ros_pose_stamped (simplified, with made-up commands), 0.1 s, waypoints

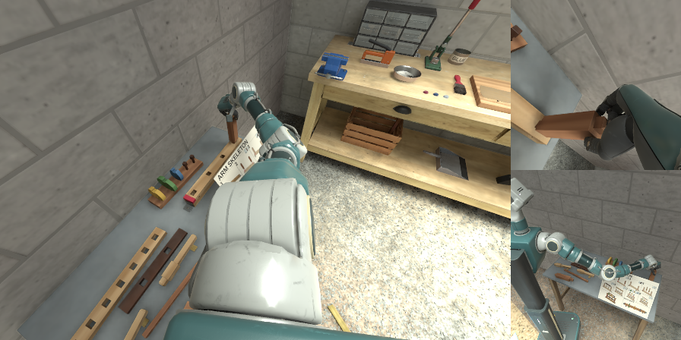R 249 -835 198, -12 -37 -92, 94 -33 1, 18, tips 12 23 124, 15 66 125, 6 45 63, -10 43 56, -22 42 51. Base. Head -84 52. Camera 57 -78 793, 6 -61 -79, -99 -10 0
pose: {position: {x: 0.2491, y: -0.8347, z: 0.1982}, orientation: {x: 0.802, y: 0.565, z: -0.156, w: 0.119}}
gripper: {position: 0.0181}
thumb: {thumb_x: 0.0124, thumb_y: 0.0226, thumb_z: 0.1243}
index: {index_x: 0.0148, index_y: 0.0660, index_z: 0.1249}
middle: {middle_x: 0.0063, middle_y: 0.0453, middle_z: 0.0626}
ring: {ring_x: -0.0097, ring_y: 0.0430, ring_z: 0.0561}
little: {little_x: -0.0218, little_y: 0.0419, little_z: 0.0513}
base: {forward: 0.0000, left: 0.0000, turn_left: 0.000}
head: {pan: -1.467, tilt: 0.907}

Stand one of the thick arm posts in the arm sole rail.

pose: {position: {x: 0.2491, y: -0.8347, z: 0.1942}, orientation: {x: 0.802, y: 0.565, z: -0.156, w: 0.113}}
gripper: {position: 0.0035}
thumb: {thumb_x: 0.0134, thumb_y: 0.0266, thumb_z: 0.1238}
index: {index_x: 0.0153, index_y: 0.0626, index_z: 0.1239}
middle: {middle_x: 0.0062, middle_y: 0.0451, middle_z: 0.0631}
ring: {ring_x: -0.0106, ring_y: 0.0428, ring_z: 0.0567}
little: {little_x: -0.0215, little_y: 0.0419, little_z: 0.0513}
base: {forward: 0.0000, left: 0.0001, turn_left: -0.001}
head: {pan: -1.456, tilt: 0.904}
